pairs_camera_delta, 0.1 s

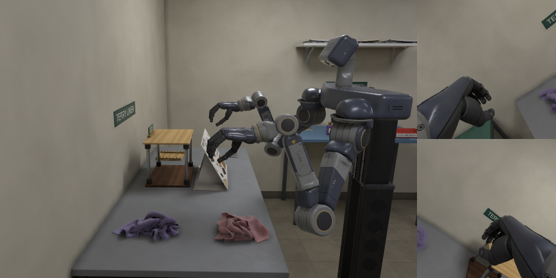R 31 -84 1517, -57 79 21, -82 -56 -13, 18, tips 15 30 125, 21 63 125, 4 63 125, -12 64 121, -28 66 109. L 24 54 997, -57 80 21, 82 56 11, 18, tips 15 -30 124, 21 -63 126, 4 -64 125, -13 -64 121, -27 -66 109. Base. Camera 1508, 0 -97 -24

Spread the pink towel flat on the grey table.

R: position x=+0 y=+0 z=+0 grip=-1 thumb thumb_x=+1 thumb_y=+0 thumb_z=-1 ring ring_x=+0 ring_y=-1 ring_z=+0 little little_x=+0 little_y=+0 little_z=+0 | L: position x=+13 y=+23 z=+17 rotation rx=-1.8 ry=+6.3 rz=-0.4 grip=+26 thumb thumb_x=+0 thumb_y=+14 thumb_z=+0 index index_x=+0 index_y=-14 index_z=+0 middle middle_x=+0 middle_y=-14 middle_z=+0 ring ring_x=+0 ring_y=-14 ring_z=+0 little little_x=+0 little_y=-13 little_z=+0 | base forward=+0 left=+0 turn_left=+0.0
